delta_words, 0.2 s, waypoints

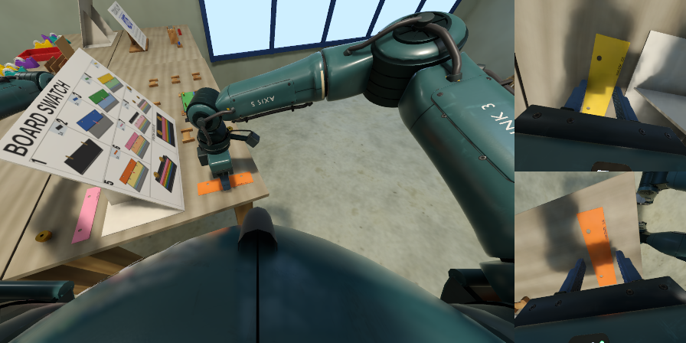R -93 387 288, 0 100 0, 29 0 -96, 56. L -523 404 419, 0 100 -1, 95 0 31, 47. Base. Head 0 52. Camera 416, 0 78 62, 100 0 0

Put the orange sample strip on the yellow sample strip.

R left 1 down 20 near 1 L left 1 down 1 near 1 tipaway 0 close 8 B500500500
